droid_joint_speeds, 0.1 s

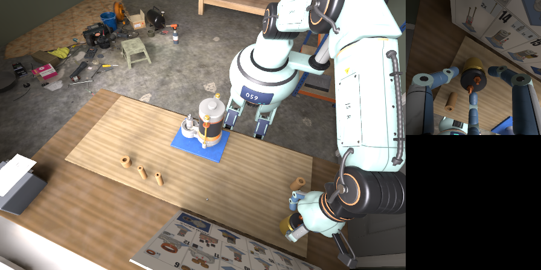R joints -19 46 65 -3 60 110, 584 204 892, 0 0 -100, 0 -100 0, 63, tips 0 -39 146, 34 20 147, -34 20 146. Torso joints 251. Base. Camera 781 -19 1438, -55 -17 -82, -35 93 4

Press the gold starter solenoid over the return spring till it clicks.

[0.00, 0.01, 0.00, 0.00, -0.01, 0.00, 0.56, 0.000, 0.000, 0.000, 0.000, 0.000, 0.000, 0.000, 0.000, 0.000, 0.000, 0.000, 0.000, 0.00]
